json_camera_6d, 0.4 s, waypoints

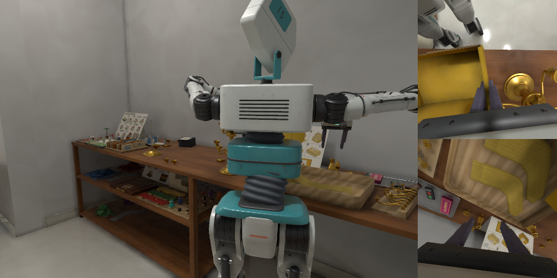R 628 32 1376, 14 77 62, -96 -5 28, 76. L 207 89 1470, 3 98 20, -85 -8 51, 9. Base. Camera 483, 0 -99 -17
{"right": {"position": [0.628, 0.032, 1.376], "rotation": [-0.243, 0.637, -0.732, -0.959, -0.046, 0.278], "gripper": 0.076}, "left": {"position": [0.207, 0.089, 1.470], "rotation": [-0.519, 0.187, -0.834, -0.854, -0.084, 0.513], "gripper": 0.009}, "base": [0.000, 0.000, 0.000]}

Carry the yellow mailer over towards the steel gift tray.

{"right": {"position": [0.737, 0.081, 1.399], "rotation": [-0.361, 0.642, -0.676, -0.907, -0.072, 0.415], "gripper": 0.076}, "left": {"position": [0.272, 0.094, 1.447], "rotation": [-0.491, 0.190, -0.850, -0.871, -0.075, 0.486], "gripper": 0.000}, "base": [0.000, 0.000, 0.000]}
